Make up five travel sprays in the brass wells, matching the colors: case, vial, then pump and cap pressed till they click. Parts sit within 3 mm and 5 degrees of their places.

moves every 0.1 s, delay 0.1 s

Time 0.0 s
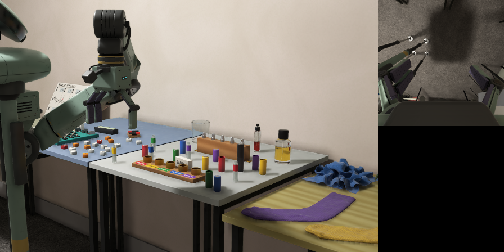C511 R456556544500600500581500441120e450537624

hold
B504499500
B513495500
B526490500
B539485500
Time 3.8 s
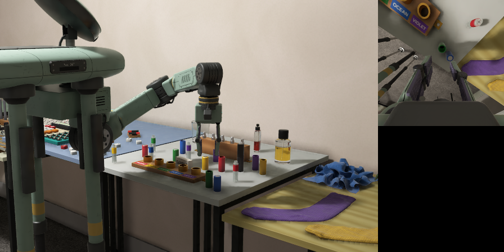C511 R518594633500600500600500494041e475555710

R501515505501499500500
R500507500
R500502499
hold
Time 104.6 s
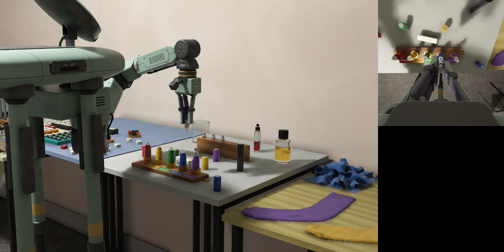C511 R500576675501600501575500434011e430545724

R499509498
R501505500
hold
hold
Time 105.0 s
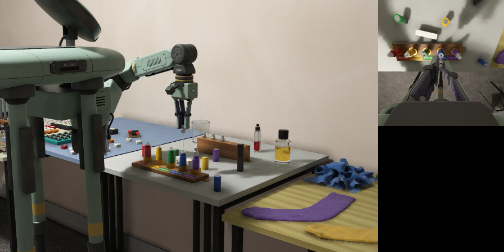C511 R498579674500600500575500434011e429546725

hold
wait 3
R500506500
R500512500499500500500
R500519500
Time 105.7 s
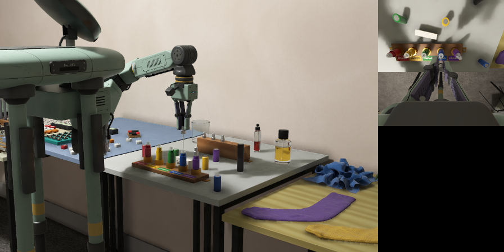C511 R498581673500600500575500434011e429547725

R500524500499500500500
R500526500499500500500
R500524500
R500519500
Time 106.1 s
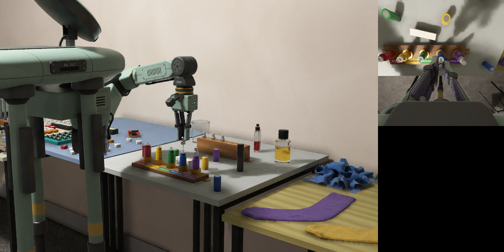C511 R498591674500600499575499434011e429552728

R500512500
R500506500
hold
hold
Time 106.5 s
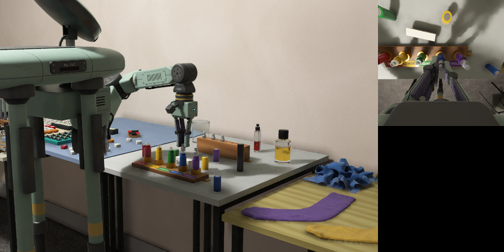C511 R498596674500600499575499434011e429554729

hold
R500504500501500500500
R500509500
R500513500501500500500
R500517500
